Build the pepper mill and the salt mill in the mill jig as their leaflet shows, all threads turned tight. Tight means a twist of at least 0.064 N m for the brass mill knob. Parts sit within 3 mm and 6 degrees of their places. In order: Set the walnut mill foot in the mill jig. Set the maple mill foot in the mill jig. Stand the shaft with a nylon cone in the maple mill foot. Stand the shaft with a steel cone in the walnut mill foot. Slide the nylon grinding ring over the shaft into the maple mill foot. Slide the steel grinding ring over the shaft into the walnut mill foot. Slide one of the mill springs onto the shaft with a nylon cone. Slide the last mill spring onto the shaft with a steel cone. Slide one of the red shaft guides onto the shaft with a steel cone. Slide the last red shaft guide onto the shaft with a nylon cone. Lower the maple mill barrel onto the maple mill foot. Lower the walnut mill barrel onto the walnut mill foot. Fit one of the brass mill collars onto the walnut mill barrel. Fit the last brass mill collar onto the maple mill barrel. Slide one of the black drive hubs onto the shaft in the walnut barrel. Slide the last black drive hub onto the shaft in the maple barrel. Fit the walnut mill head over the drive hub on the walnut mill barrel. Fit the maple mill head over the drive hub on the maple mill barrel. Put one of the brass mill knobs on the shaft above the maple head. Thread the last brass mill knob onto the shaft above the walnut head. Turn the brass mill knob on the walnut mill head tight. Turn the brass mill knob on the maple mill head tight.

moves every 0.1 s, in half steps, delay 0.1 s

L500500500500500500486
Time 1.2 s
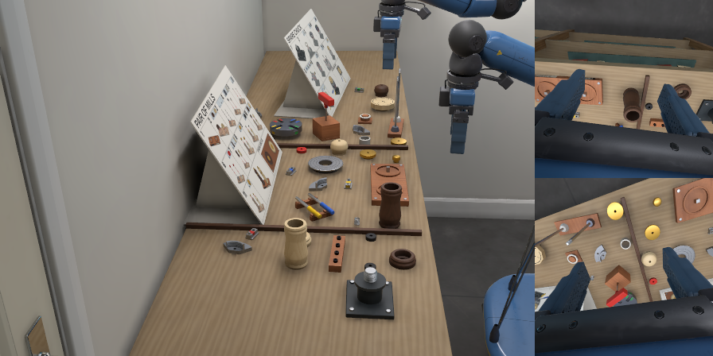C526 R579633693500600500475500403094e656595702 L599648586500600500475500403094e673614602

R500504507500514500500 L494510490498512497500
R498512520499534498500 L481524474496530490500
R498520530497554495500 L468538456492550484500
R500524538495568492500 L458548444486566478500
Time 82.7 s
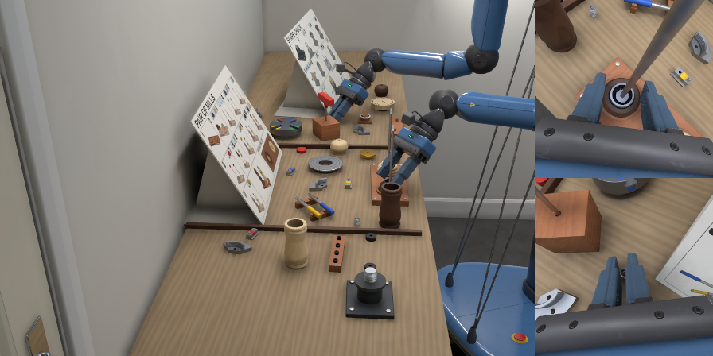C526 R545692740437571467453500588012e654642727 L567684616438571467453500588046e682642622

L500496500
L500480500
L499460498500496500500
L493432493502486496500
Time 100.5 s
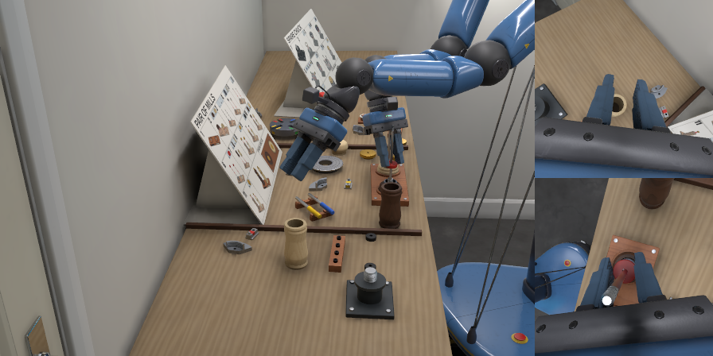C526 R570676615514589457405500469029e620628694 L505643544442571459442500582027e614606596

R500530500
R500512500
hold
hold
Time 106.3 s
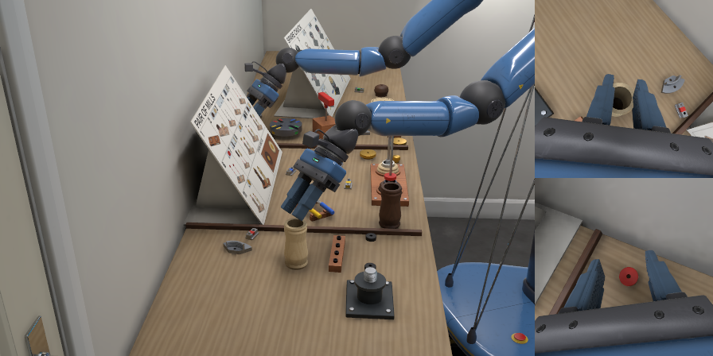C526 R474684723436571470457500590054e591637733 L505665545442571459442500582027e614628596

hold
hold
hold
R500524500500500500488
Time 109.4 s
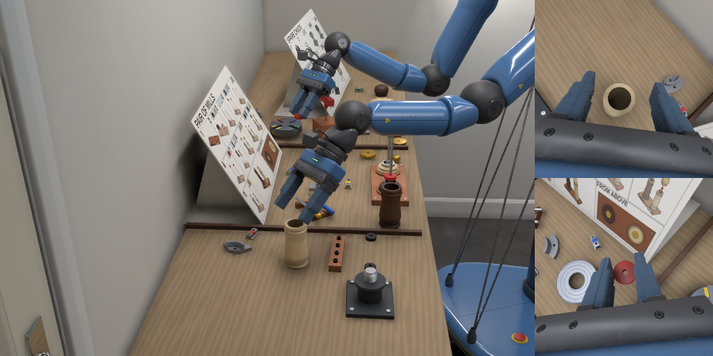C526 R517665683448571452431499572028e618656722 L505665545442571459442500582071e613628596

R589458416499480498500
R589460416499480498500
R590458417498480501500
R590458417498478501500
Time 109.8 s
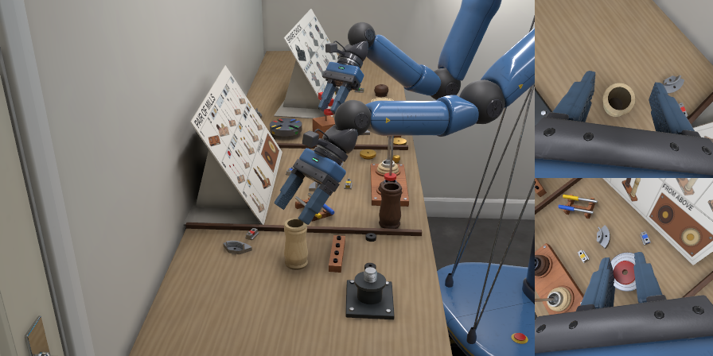C526 R537656665456571444421500561028e625659718 L505665545442571459442500582071e613628596

R590458417499478498500
R591460419499480498500
R590464422500480500500
R580472436500482500500
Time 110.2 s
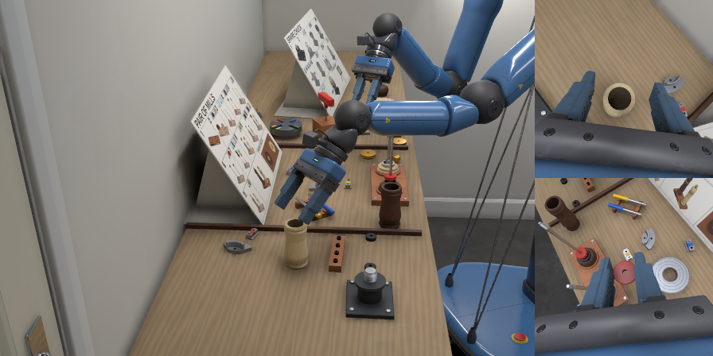C526 R557647648465571439413500549028e629659713 L505665545442571459442500582071e613628596

R563480453499486498500
R534490476499492498500 L501498502
hold
R500498500
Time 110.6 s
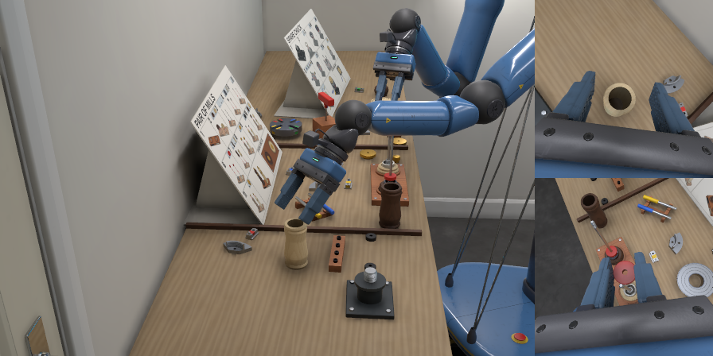C526 R568644640470571436409500542028e631659709 L505665545442571459442500582071e613628596

L500500500
R503500501
R514502508
R523506514 L502502499500500500488
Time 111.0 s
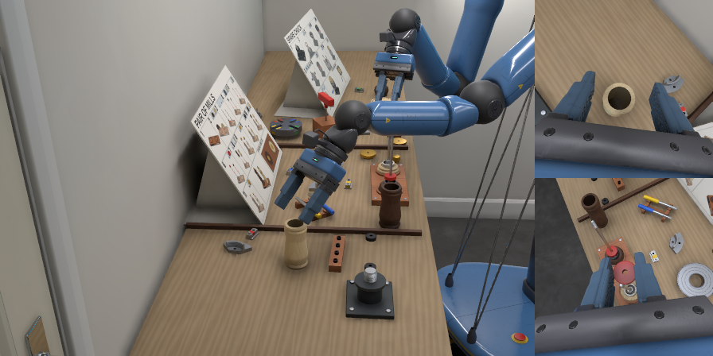C526 R568644640471571436409500542028e631659709 L505665545442571459442500582071e613628596

R519510512 L503524501
R508518505 L503546501
R500532500 L503552501
R500548500 L500542500
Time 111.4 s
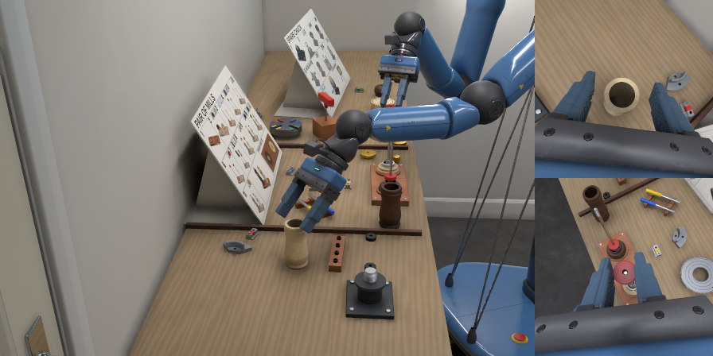C526 R572647642470571436409500542028e635661712 L505672545442571459442500582064e614628596

R500566500 L500524500
R500578500 L500504500498500501477
R501584502 L503498501
R501584502
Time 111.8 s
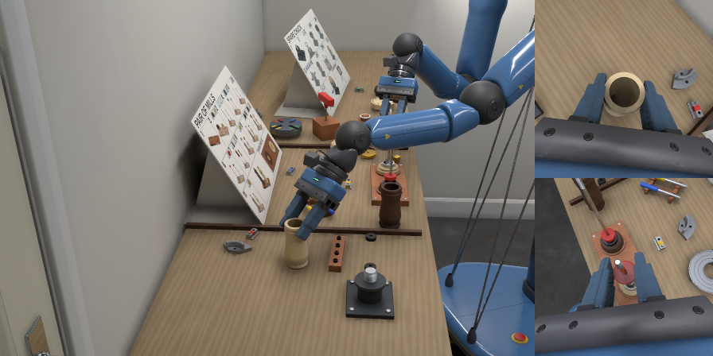C526 R571662642471571436409500542028e643663717 L505676544442570459442500582044e614628596

R500580500 L500500500
R500572500
R503550501
R500524500
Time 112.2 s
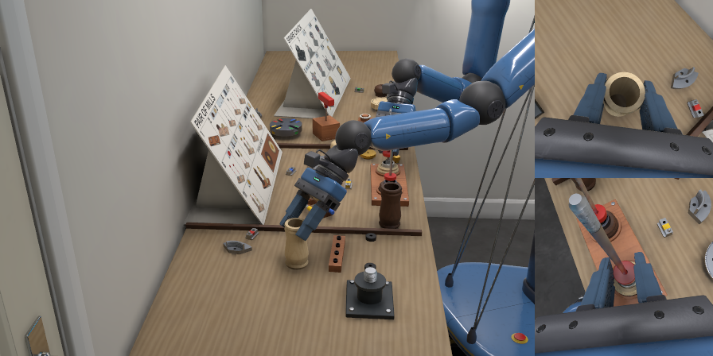C526 R571679642471571436409500542028e650664722 L505676545442571459442500582044e614628597

R500510500
hold
hold
R500500500500500500516
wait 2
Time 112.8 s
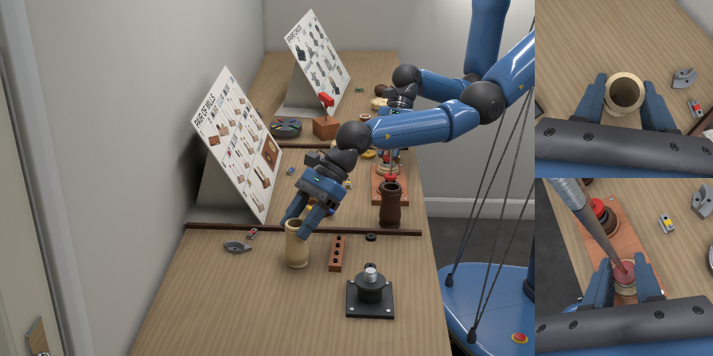C526 R571681642470571436409500542028e651664723 L505676545442570459442500582044e614628597

hold
hold
hold
R504490507
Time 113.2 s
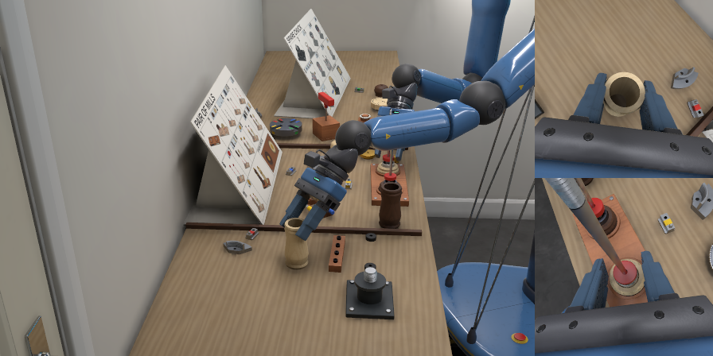C526 R571681642470571436409500542044e651664723 L505676545442570459442500582044e614628597

R509472518
R507466533500496500500
R498474553502492499500
R480488555505490497500
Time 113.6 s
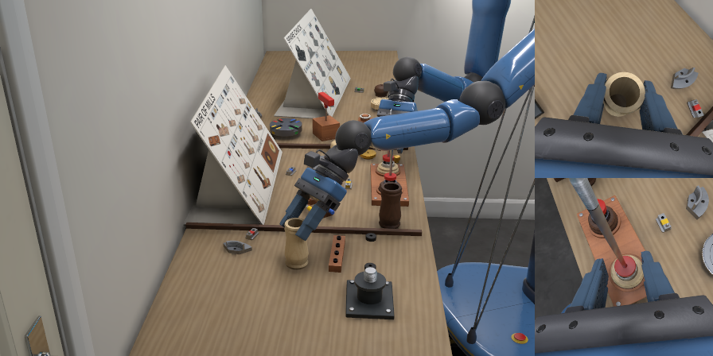C526 R573676646471571435409500541044e652664724 L505676545442570459442500582044e614628597

R456498539506490498500
R430502509504492500500
R407504473503496498500
R395504450
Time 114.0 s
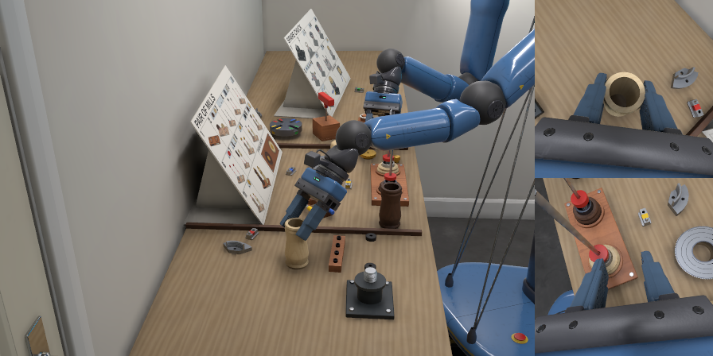C526 R563675654476573436406500534044e644664722 L505676545442570459442500582044e614628597

R393504442503500501500
R401504444
R415502452
R444500467
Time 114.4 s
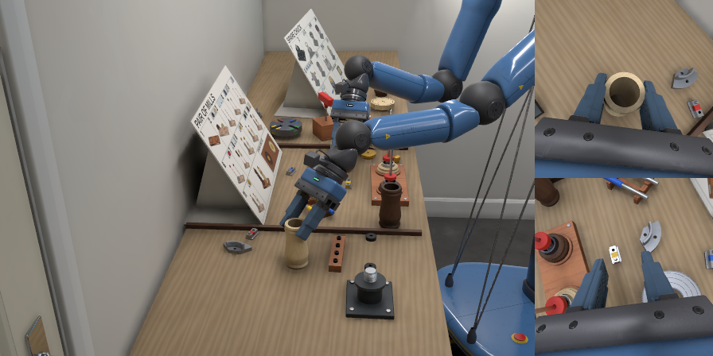C526 R541676642478574437406500533044e623657711 L505676544442571459442500582044e614628597

R476500484
hold
hold
R502498499502500499500 L500498500
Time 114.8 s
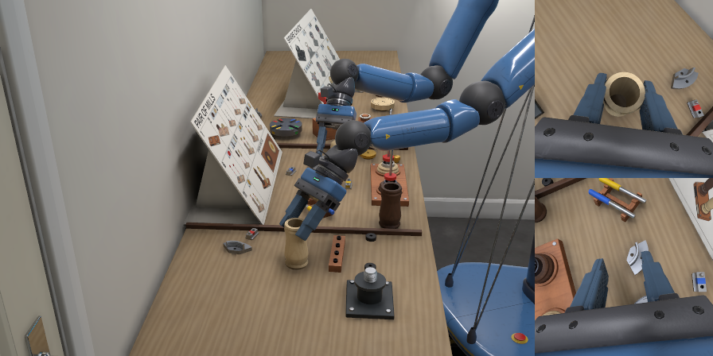C526 R533677638477574437406500534044e616653708 L505676545442570459442500582044e614628597

R500490500e499490498 L500490500e498488501
R500476500500500500500e500476500 L500476500e498474501
R501462502e501464502 L500460500e498462501
R503450501e500458500 L503448501e500458500
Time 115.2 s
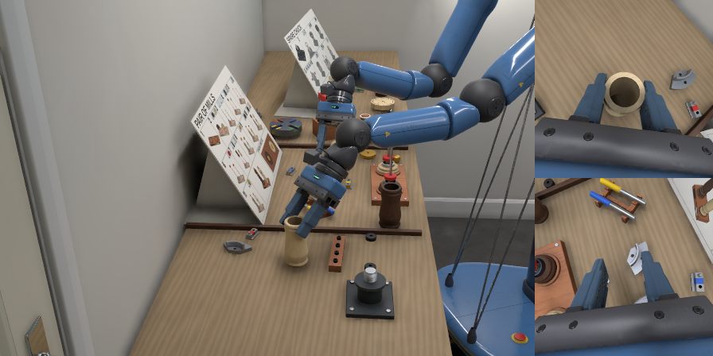C526 R533674638478575437406500534044e616651708 L505674544442571459442500582044e614626597

R503446501e499456498 L503444501e500458500
R500452500e499458498 L501450502e500458500
R500458500e500460500 L500458500e498458501
R500460500e500460500 L500460500e498458501
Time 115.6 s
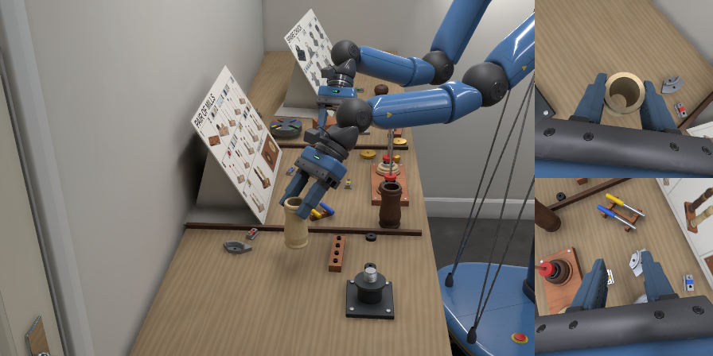C526 R533663638478574437406500534044e616641708 L505663545442570459442500582044e614617597

R500460500e500460500 L500460500e500458500
R500466500e503460501 L501466502e498458501
R501480502e504468502 L503480501e498464501
Re503488501 Le498486501
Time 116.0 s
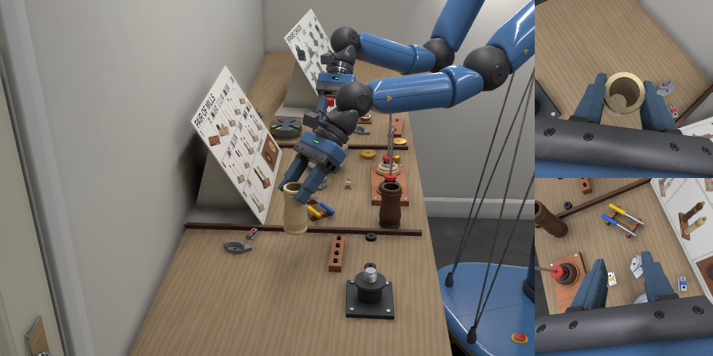C526 R533654638478574437406500534044e616632708 L505654545442571459442500582044e614607597

R500500500
hold
hold
hold
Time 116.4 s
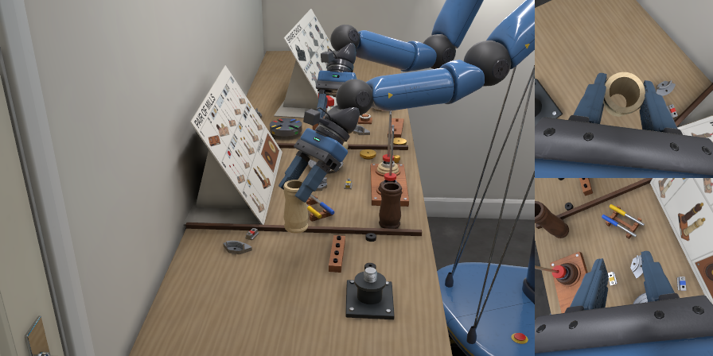C526 R533654638478574437406500534044e616631708 L505654545442570459442500582044e614606597

L519486530500504500500
L539476563500508500500
L556474585500510500500
L562470595500512500500
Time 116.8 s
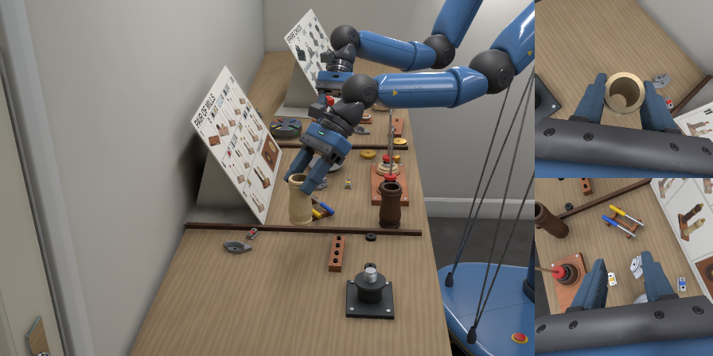C526 R533654637478575437406500534044e616631708 L509652551441571461445500583044e619613600

L566468601500514500500
L565468599500514500500
L563470600502512499500
L563470600502512499500
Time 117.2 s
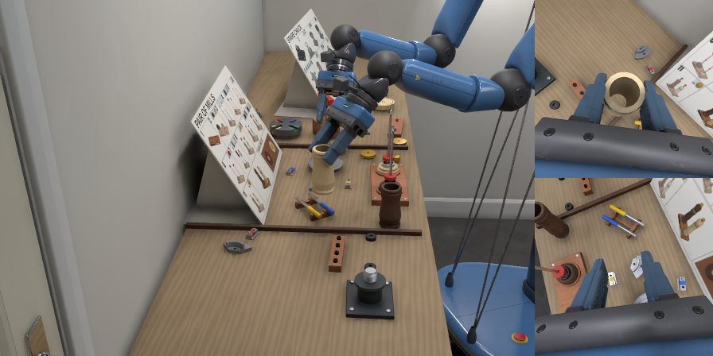C526 R533654638478574437406500534044e616631708 L523645572437570467453500588044e634627610

L564468602500514500500
L566468601500514500500
L566468601500514500500
L566468601499514498500
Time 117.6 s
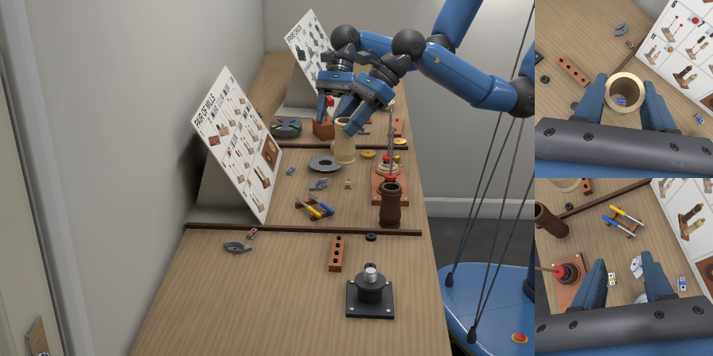C526 R533654638478574437406500534044e616631708 L537638594434570473462500592044e646634618

L565470599501516497500
L566470598502516499500
L567470599500514500500
L567470599500514500500
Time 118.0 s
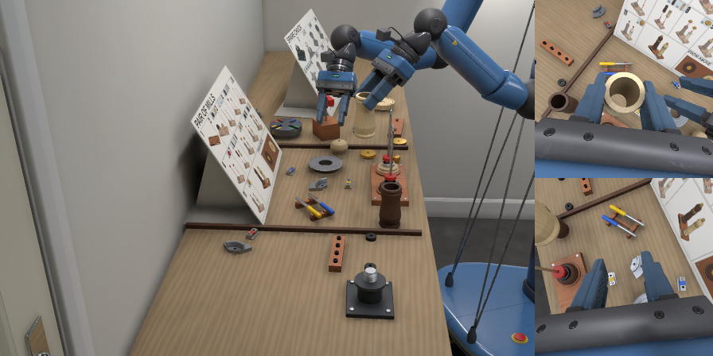C526 R533654638478574437406500534044e616631708 L551631616432571481473500596044e655638623

L565474596502514499500
L560478592502514499500
L547486574500510500500
L534494554500508500500
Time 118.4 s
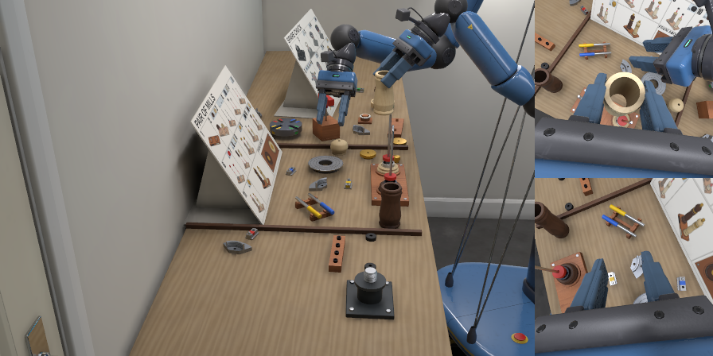C526 R533654638478574437406500534044e616631708 L565626637430571488483500598044e661639628

L518498529
hold
hold
hold
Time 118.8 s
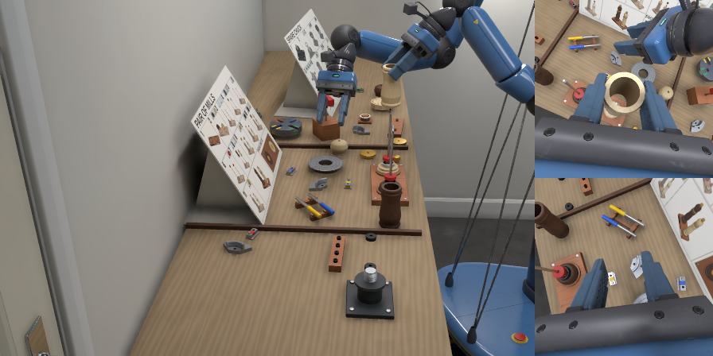C526 R533654638478574437406500534044e616631708 L570625644430571490486500599044e664640629

hold
L501498502
hold
hold
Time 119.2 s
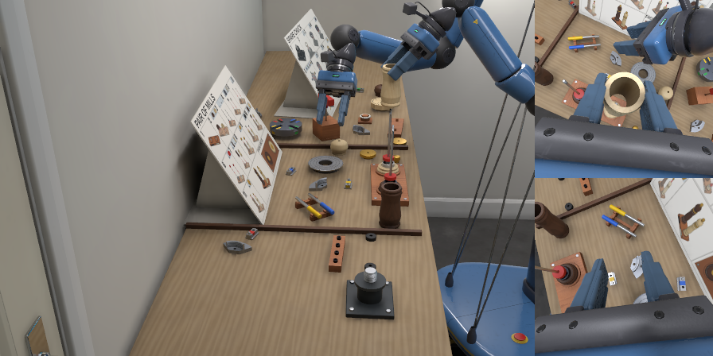C526 R533654638478574437406500534044e616631708 L569625644430571490486500599044e664640629

L500498500
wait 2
L502508499
L503520498
L503544498
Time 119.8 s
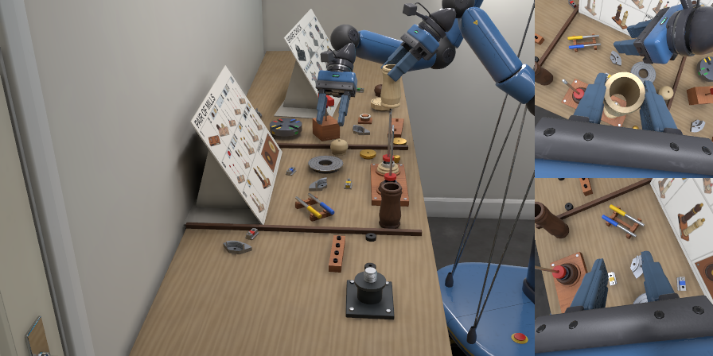C526 R533654638478574437406500534044e616631708 L570626644430571490486500599044e664640629

L502566499
L502574499
L502578499
L500580500
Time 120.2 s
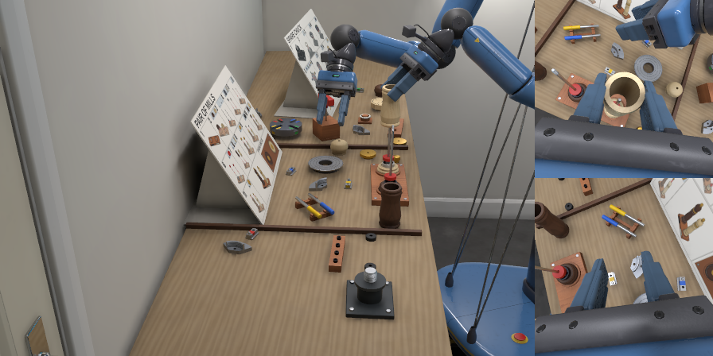C526 R533654638478574437406500534044e616631708 L570641644430571490486500599044e673641625

L500578500
L501568502
L503558501
L500540500
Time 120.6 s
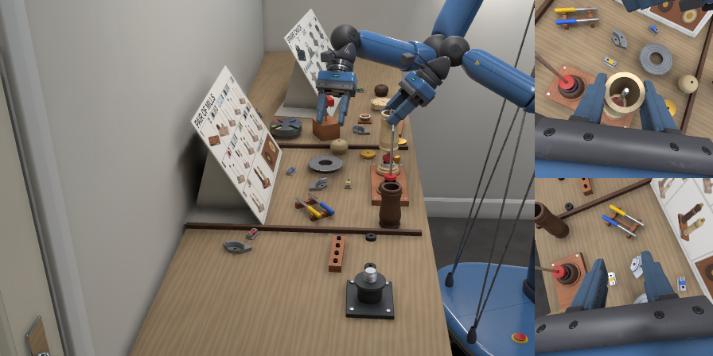C526 R533654638478574437406500534044e616631708 L570657644430571490486500599044e681642622

L500526500
L501518502
L501518502
L500518500
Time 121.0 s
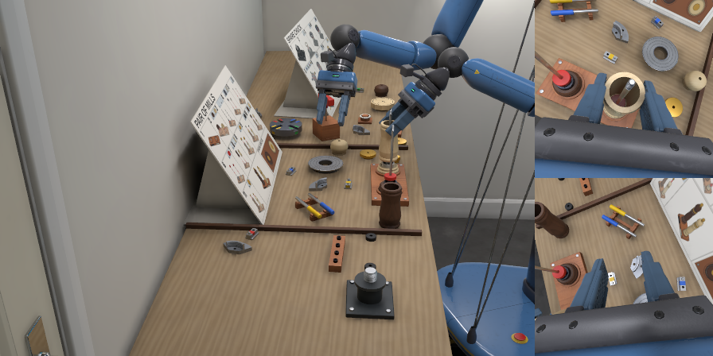C526 R533654638478574437406500534044e616631708 L570663644430571490486500599044e683642621

L502518499
L502510499
hold
hold
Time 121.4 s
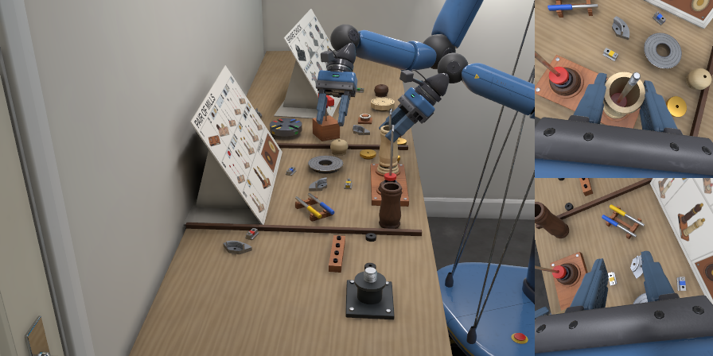C526 R533654638478574437406500534044e616631708 L570666644430571490486500599044e684642621

L500504500
L500508500500500500516
hold
hold
hold
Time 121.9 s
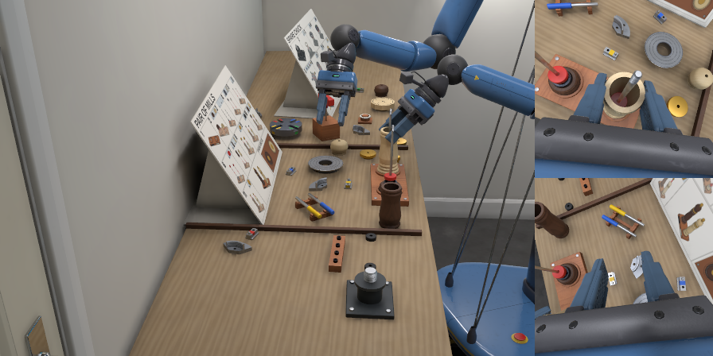C526 R533654638478574437406500534044e616631708 L570667644430571490486500599048e684642621

R504500495 L504498502
R514500470504496500500 L524486504
R528500440508490497526 L548472505
R541500415510486496500 L562472501
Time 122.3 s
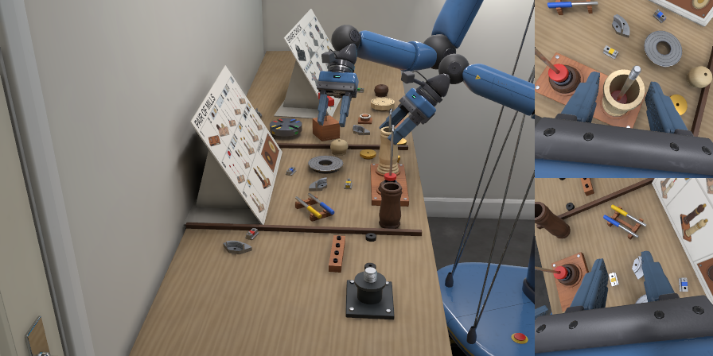C526 R534654635479575438405500532044e616630706 L572666644430571490486500599060e685642620

R549504401512486497500 L567484493
R550504395515484498500 L560510467500494500500
R550502395515484498500 L550538440499488498500
R549504398512484497500 L537556416500482500500
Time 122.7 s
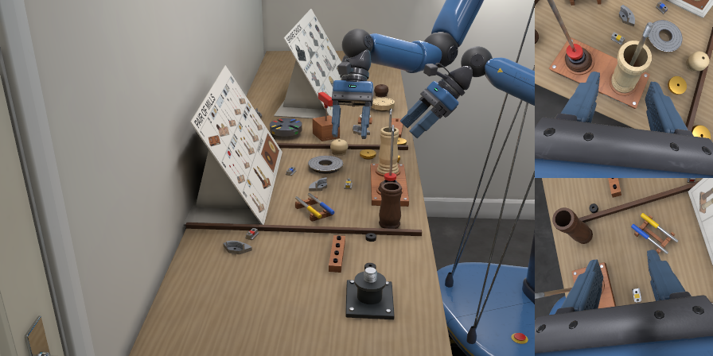C526 R544655614487581443402500522065e614625695 L586663641430571489484500599060e697640615

R549512401511484498500 L529562404500478500500
R550526403506482498500 L525556411500480500500
R550538410500482500500 L517544430500484500500
R544540427497484499500 L510526460500490500500
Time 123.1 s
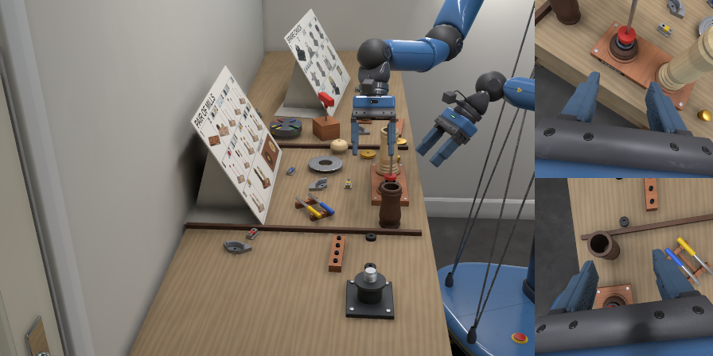C526 R555658592495586449400500509070e612616680 L593676622433571479470500596060e710637615

R534534448496488500500
R516520473
R503506493498498501500
hold
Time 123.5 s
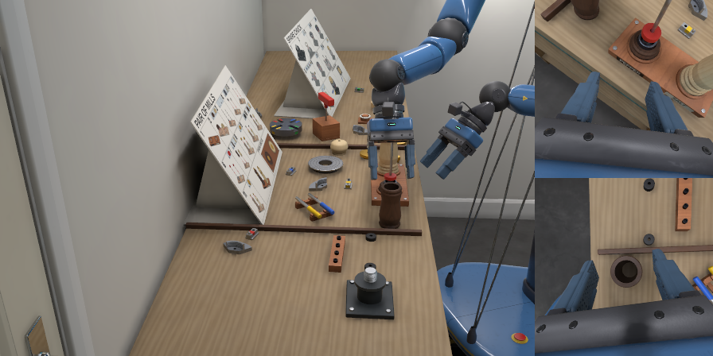C526 R563666580500585447400500500070e613611673 L594679617434571476466500594060e712636616

hold
R500500500
hold
R500514500500500500488
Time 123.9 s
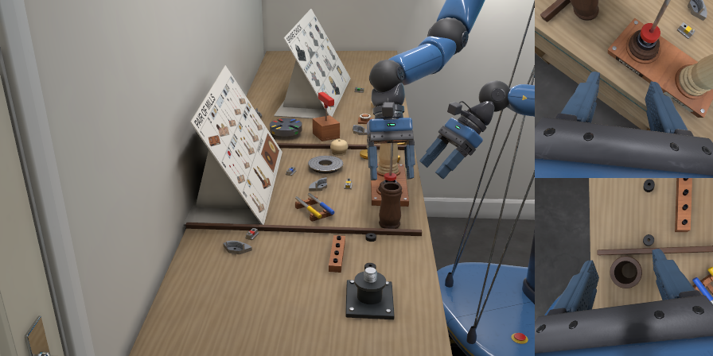C526 R563665580500585447400500500070e613611673 L594679617434571476466500594060e711636616

R501538502
R504552502
R503548501
R500532500
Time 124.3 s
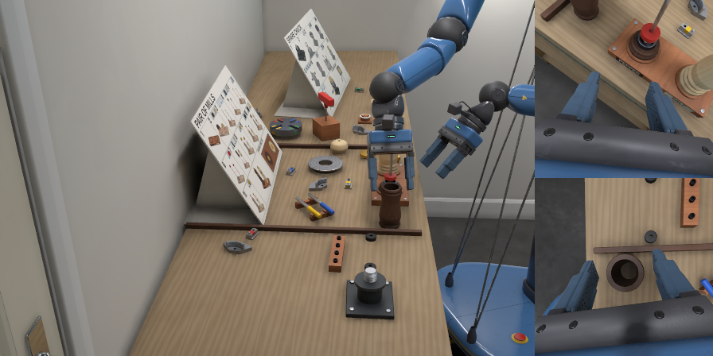C526 R563674580500585447400500500063e612610673 L594679617434571476466500594060e711637616

R500514500
hold
hold
R501498502500500500477
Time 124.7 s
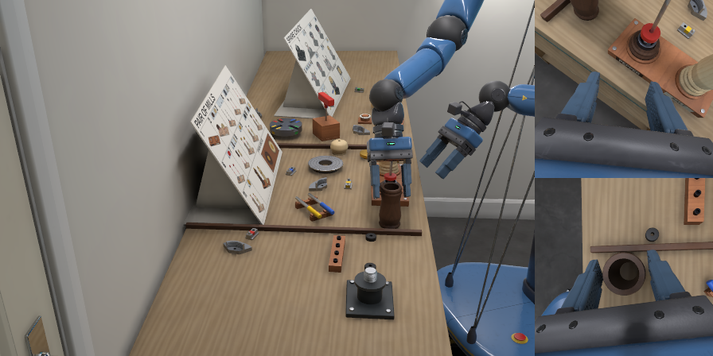C526 R563677580500585447400500500058e612609672 L594679617434571476466500594060e711637616

hold
R500500500
hold
hold
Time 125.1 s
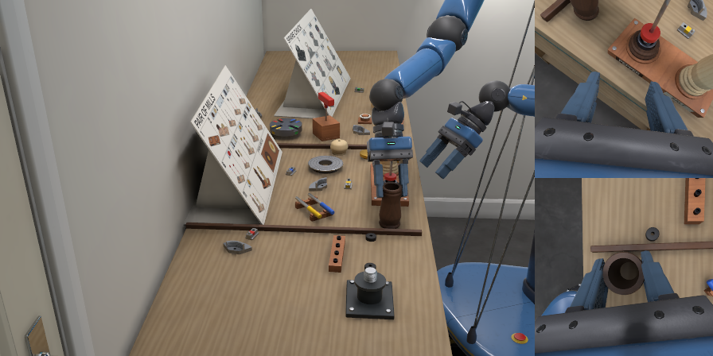C526 R563677580500585447400500500044e612609672 L594679617434571476466500594060e711636616

hold
R499470503
R500438507
R503418524500504500500
R508410542500506500500
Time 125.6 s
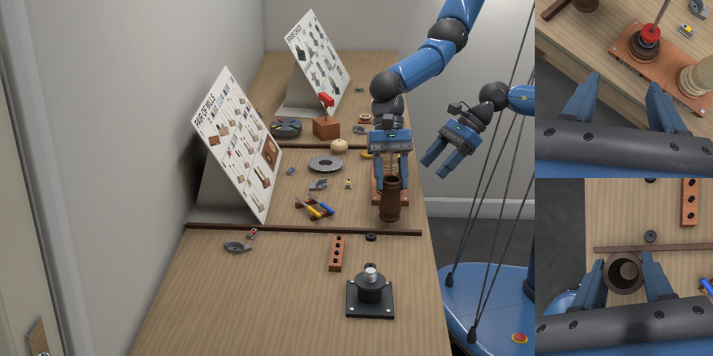C526 R563670581500585447400500500044e613612674 L594679617434571476466500594060e711637616

R510402553502506499500
R509396556501506497500
R508396558499508498500
R508398558500508500500
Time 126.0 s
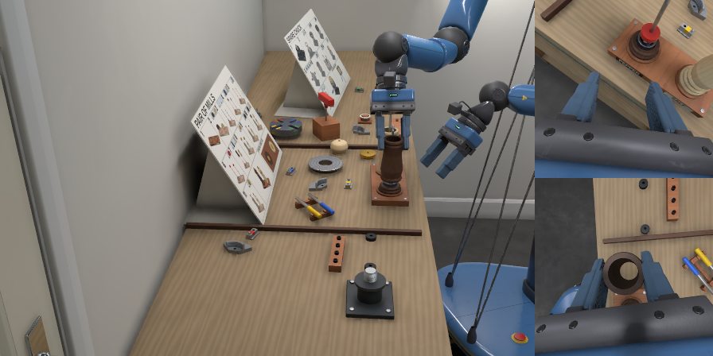C526 R565649591497585447400500505044e616619681 L594679617434571476466500594060e711636616

R510406565502508499500
R514422571502506499500
R513452570500504500500
R511480562500504500500
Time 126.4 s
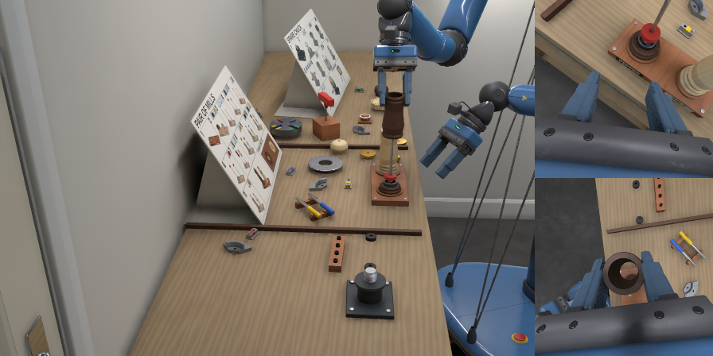C526 R567629606494585447401500511044e617622685 L594679617434571476466500594060e711636616

R507494538
hold
hold
hold
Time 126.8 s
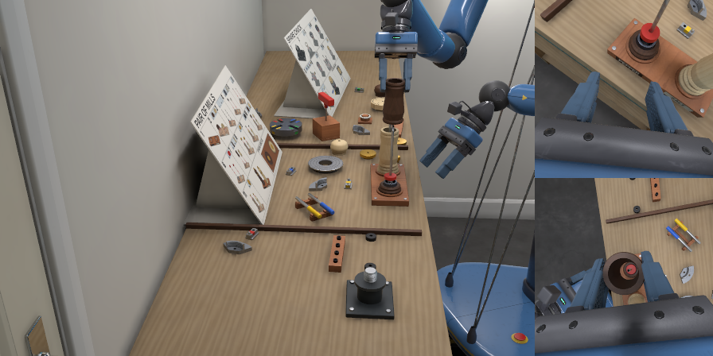C526 R569626614493585447401500512044e618625690 L594679618434571476466500594060e711636616

hold
R501522502
R501548502
R501570502
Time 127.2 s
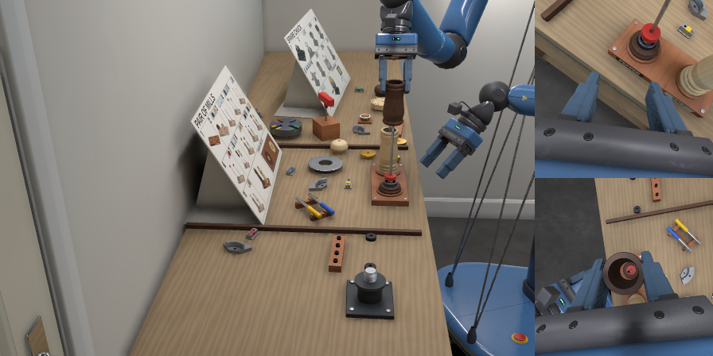C526 R569628614493585447401500512044e618625690 L594679617434571476466500594060e711636616

R500580500
R500586500
R501586502
R501580502
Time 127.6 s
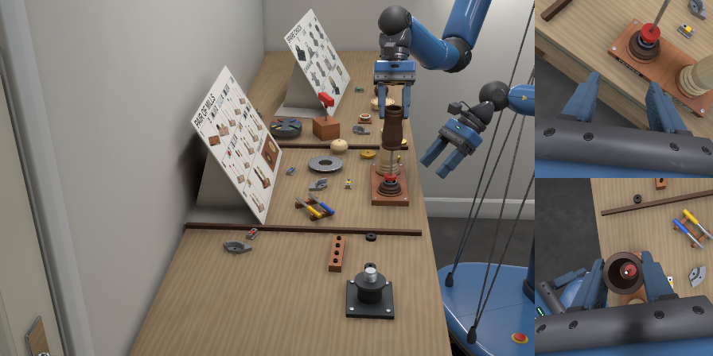C526 R569645614493585447401500512044e624630695 L594679617434571476466500594060e711637616

R501570502
R501550502
R500530500
R500522500
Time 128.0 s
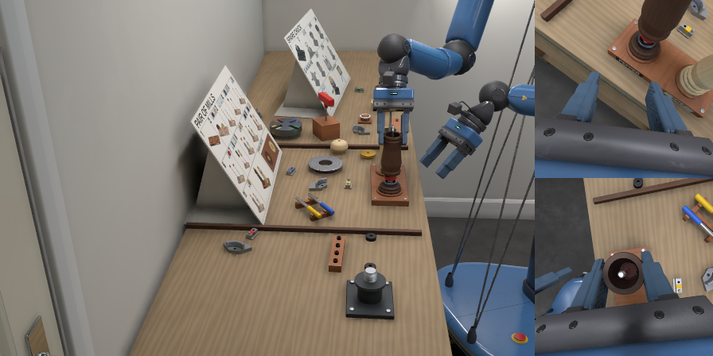C526 R569660614493585447401500512044e627633699 L594679617434571476466500594060e711637616

R500522500
R500520500
R500518500
R503510501
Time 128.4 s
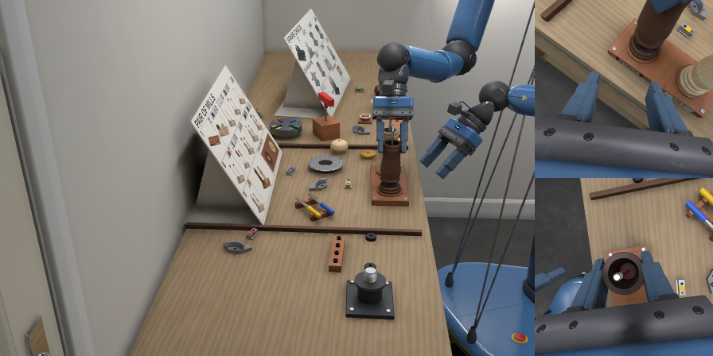C526 R569665614493585447401500512044e628633700 L594679617434571476466500594060e711637616

hold
R500498500
hold
hold
hold
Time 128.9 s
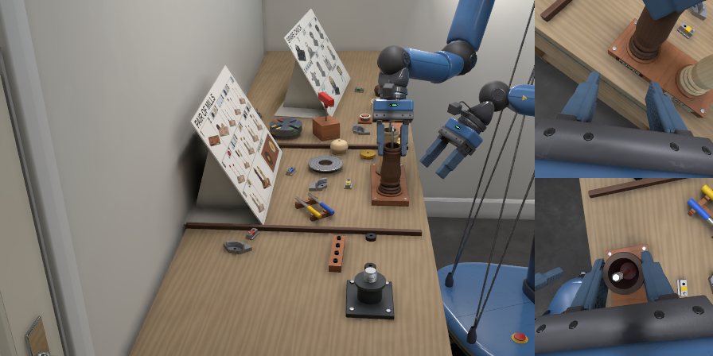C526 R569667614493585447401500512044e629634700 L594679617434571476466500594060e711637616

R500504500
R500508500500500500516
hold
hold
hold
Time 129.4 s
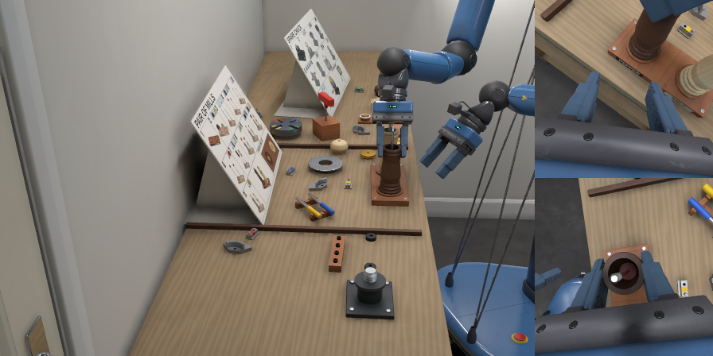C526 R569668614493585447401500512044e629634700 L594679617434571476466500594060e711636616

hold
hold
R500496500
R500468500
